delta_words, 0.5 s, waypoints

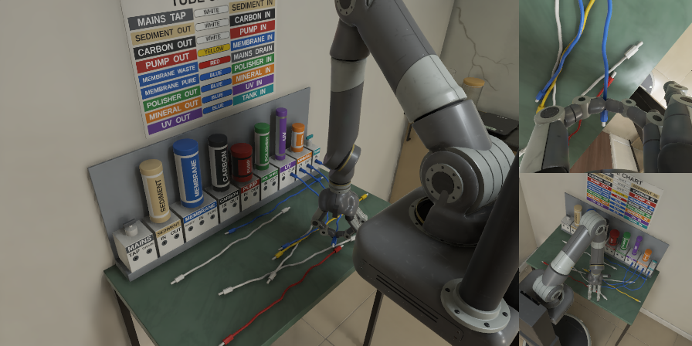R 229 782 849, 5 100 -1, 95 -5 -30, 0, tips 0 -12 159, 30 105 172, 0 9 159, -30 95 176. Base. Camera 1715, 0 55 84, 100 0 0

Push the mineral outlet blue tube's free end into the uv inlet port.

R left 2 up 10 away 9 cw 5t500517489i500494503m500475483r500499500 B500500500
